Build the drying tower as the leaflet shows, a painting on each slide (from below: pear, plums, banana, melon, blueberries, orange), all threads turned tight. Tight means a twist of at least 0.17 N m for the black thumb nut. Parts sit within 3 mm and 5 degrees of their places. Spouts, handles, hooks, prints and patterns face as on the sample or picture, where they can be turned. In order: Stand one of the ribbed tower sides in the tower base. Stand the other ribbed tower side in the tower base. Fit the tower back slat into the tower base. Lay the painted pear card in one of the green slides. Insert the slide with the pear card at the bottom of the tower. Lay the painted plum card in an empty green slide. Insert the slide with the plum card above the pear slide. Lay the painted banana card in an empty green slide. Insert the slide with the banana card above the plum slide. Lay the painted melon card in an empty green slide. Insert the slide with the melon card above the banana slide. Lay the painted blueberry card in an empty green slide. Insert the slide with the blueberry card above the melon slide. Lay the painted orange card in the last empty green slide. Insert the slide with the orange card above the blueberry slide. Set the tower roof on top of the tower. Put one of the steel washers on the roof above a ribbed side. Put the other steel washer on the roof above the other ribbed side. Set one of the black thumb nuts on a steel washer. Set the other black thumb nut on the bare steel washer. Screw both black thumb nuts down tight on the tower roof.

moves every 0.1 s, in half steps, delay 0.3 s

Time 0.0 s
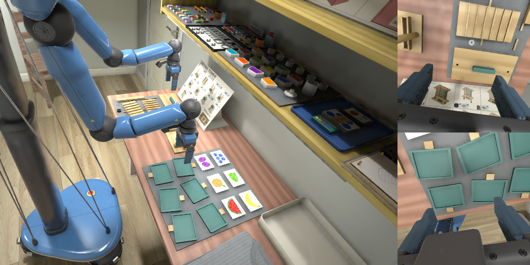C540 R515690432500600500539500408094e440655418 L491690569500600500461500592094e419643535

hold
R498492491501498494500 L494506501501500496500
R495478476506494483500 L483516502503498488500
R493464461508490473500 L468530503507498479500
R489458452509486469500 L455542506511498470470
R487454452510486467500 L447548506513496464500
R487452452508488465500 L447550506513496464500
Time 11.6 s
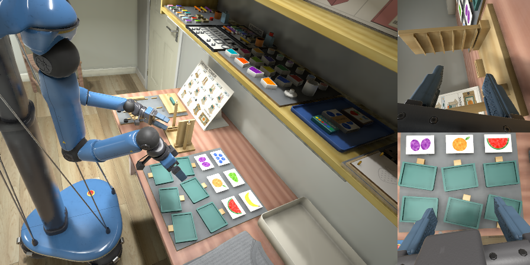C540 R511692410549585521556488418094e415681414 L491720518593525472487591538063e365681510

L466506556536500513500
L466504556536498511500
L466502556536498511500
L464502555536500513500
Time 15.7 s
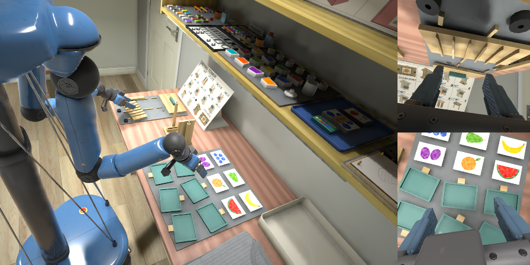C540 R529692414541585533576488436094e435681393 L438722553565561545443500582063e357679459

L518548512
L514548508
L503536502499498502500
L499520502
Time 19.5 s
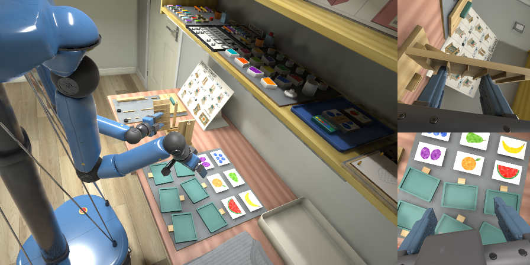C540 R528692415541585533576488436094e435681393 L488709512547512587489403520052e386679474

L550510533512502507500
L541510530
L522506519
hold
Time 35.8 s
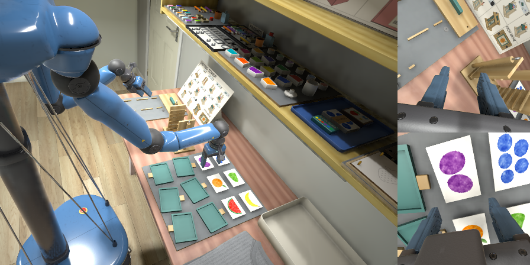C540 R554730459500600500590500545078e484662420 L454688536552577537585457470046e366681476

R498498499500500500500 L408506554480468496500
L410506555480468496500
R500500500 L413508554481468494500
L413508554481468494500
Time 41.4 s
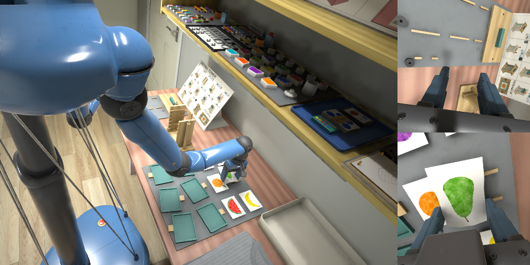C540 R568730438498600503597502523069e504672396 L443692546541585533579449534046e401681460

R393496474503538506500
R396496474503538506500
R408496476503534506500
R424498480503534506500
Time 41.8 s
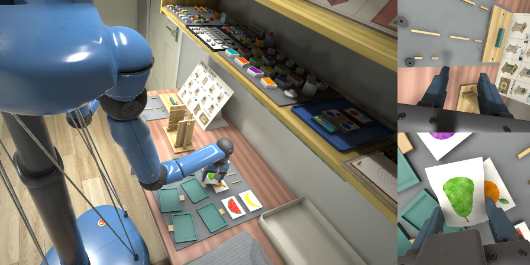C540 R548730432495600507600505498069e484680385 L443692546541585533579449534046e401681460

R456500489500558509500
R486500497496586511500
R500500500493598512500
R502502501493600512500
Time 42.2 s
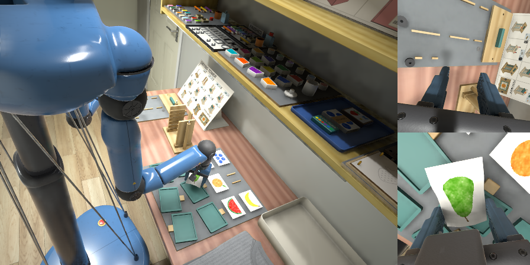C540 R531729428494599511589510457069e471681377 L443692546541585533579449534046e401681460

R500500500494600510500
R498498499492600509500
R498498499491600511500
R500500500494600510500
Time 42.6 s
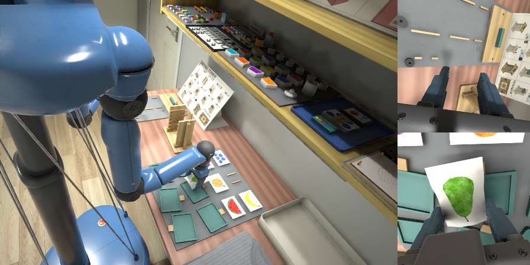C540 R532729428493599511542513410069e470681377 L443692546541585533579449534046e401681460

R502500501494600510500
R500500500494600510500
R500500500494600510500
R500500500494592510500
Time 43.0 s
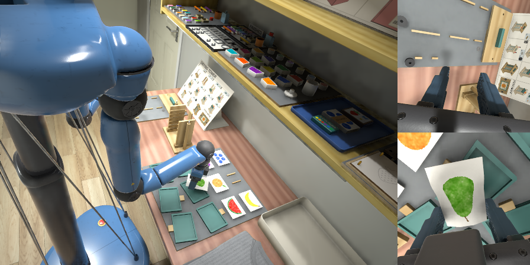C540 R532729428493599510467508406069e471681377 L443692546541585533579449534046e401681459

R500500500496558507500
hold
hold
hold
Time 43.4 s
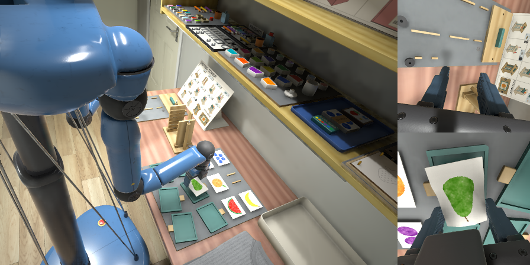C540 R532729428493599511417500444069e471681377 L443692546541585533579449534046e401681460

R501518498498500499500
R499536497
R498534499
R500522500501500498507
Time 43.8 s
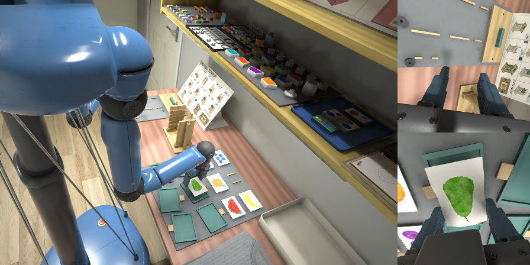C540 R532731428493599510417500445069e471681377 L443692546541585533579449534046e401681460

R500510500
hold
hold
hold
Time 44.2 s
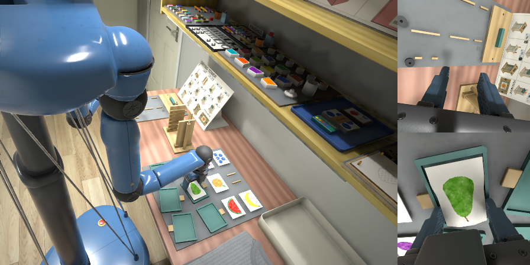C540 R532736428494599510417500445069e470681376 L443692546541585533579449534046e401681460

hold
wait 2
R516482504497500498500
R536468509493500496460
R562478512489500491460
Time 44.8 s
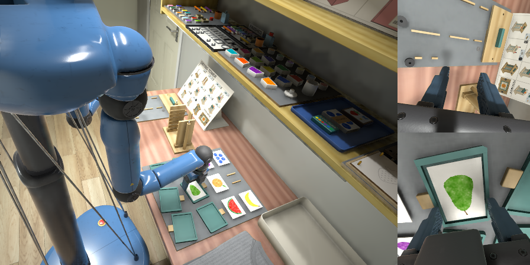C540 R532736428494599510417501445076e470681376 L443692546541585533579449534046e401681460

R576498511484500488460
R552502506488500493500
R517500503497500498464
hold
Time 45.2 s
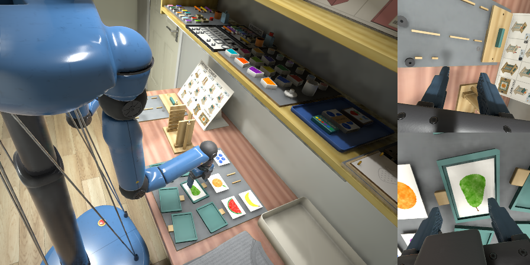C540 R544733430499600502417500445067e479681383 L443692546541585533579449534046e401681459

hold
hold
hold
hold
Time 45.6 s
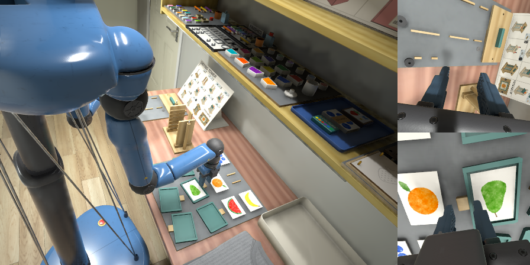C540 R546733431500600500417500445031e481680384 L443692546541585533579449534046e401681460

R502516501
R502528501
R503526499
R501520498
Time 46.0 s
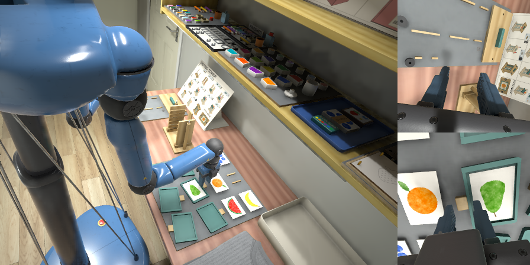C540 R546733431500600500417500445031e481680384 L443692546541585533579449534046e401681460

R498512499
hold
R500502500500498500489
hold
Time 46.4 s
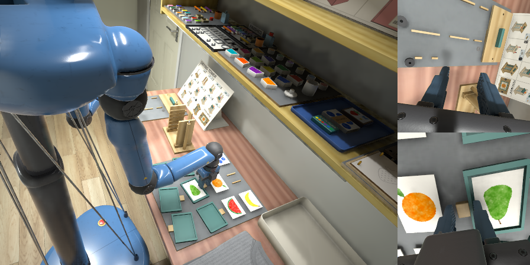C540 R546738431500600500417500445031e481680384 L443692546541585533579449534046e401681460

hold
hold
hold
hold
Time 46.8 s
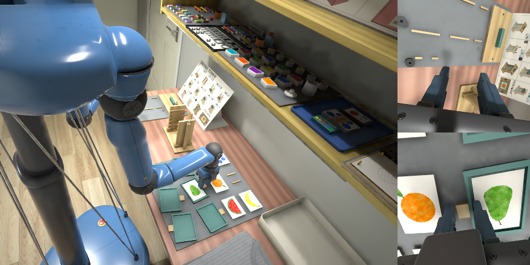C540 R546738431500600500417500444031e481680385 L443692546541585533579449534046e401681459

R500502500500502500494
hold
hold
R500490500
R495478504500498500500
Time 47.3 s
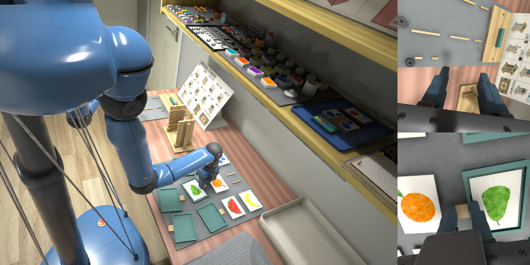C540 R546738431500600500417500444025e481680385 L443692546541585533579449534046e401681459

R474466522500488500500
R448462540500478500500
R429464552500470500500
R419470562500464500500
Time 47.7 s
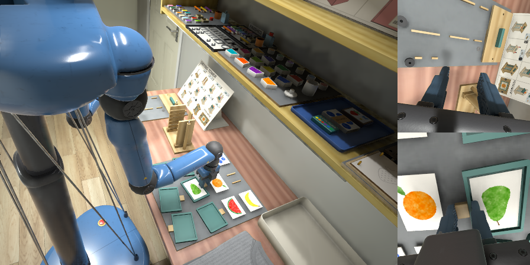C540 R544734433500600500419500441025e480680385 L443692546541585533579449534046e401681460

R416476568499462502500
R418482569499462502500
R420488570501462503500
R419494571501462503500
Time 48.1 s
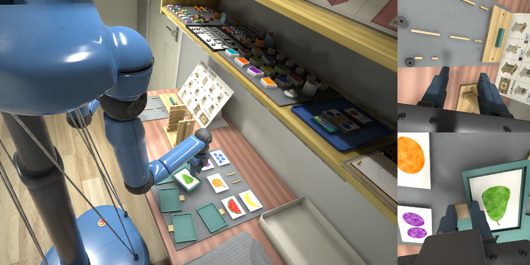C540 R529728444501600500434500425025e477681385 L443692546541585533579449534046e401681460

R418498573502462501500
R417502575502462501500
R418504576500464500500
R418502576500462500500
